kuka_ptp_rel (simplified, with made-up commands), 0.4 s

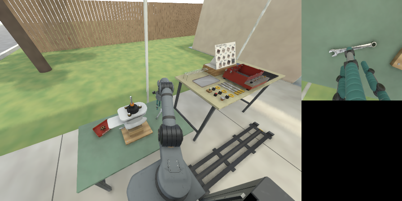R joints 26 1 66 57 -18 66 67, 638 -295 89, 1 0 -100, -92 38 0, 50. Torso joints 643. Base. Camera 15 131 864, 66 -34 -67, -45 -89 0

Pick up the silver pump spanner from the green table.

PTP_REL {A1 -0.05, A2 0.49, A3 3.50, A4 -2.47, A5 0.46, A6 -1.31, A7 1.62}
